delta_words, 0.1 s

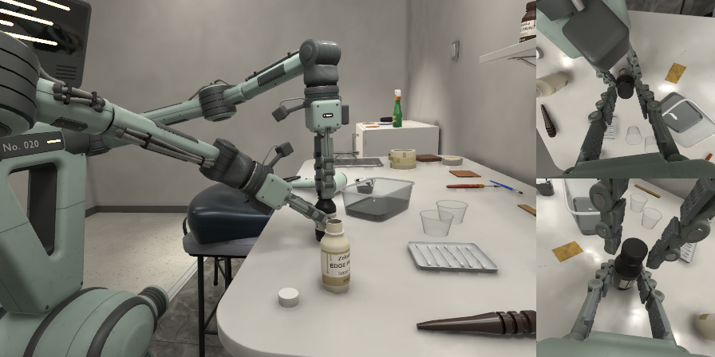R 102 223 629, 79 57 20, 25 0 -97, 39. L 102 153 629, 1 100 0, -7 0 100, 36. Camera 267, -1 21 98, 100 6 0

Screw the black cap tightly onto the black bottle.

R right 0 close 39 L right 0 tipaway 0 close 36
